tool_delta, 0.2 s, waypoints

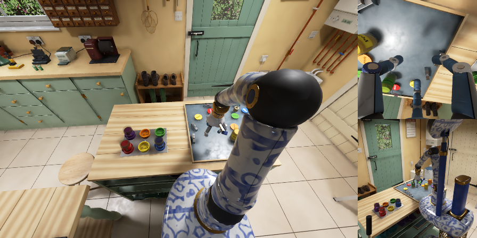R 190 602 423, 0 100 7, -97 -1 23, 69, tips 0 -42 147, 37 22 146, -37 21 147. Base. Head -4 50. Camera 742, 0 76 64, 100 0 0

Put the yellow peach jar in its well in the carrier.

R480448499502502512501t500500500i500500500m499500500 B500500500
